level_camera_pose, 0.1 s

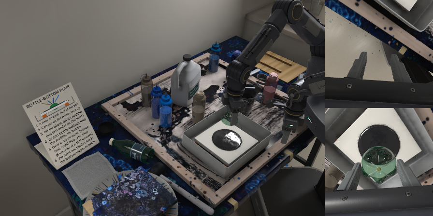R 281 894 1005, 0 100 0, 10 0 -99, 65. L 474 898 896, 0 100 0, 36 0 93, 44. Base. Camera 1854, 0 64 76, 100 0 0
R570723501500600500510500401065 L619724474500600500536500593044 B500500500

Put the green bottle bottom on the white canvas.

R570734501499600500510500401064
